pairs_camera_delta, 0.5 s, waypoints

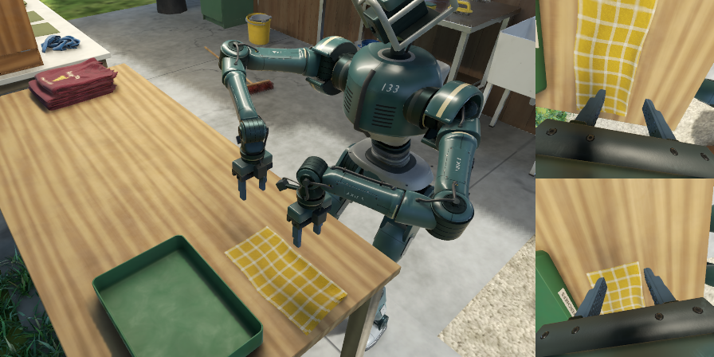R -44 36 1196, -2 78 63, 77 -39 50, 61. L 104 150 1060, 0 78 62, 77 -40 49, 61. Base. Camera 926, 0 -78 -62

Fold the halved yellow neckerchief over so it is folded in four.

R: position x=+0 y=+0 z=+0 rotation rx=+0.0 ry=+0.1 rz=+0.0 | L: position x=+0 y=+0 z=+0 rotation rx=+0.0 ry=+0.0 rz=-0.1 | base forward=+54 left=-51 turn_left=-0.1
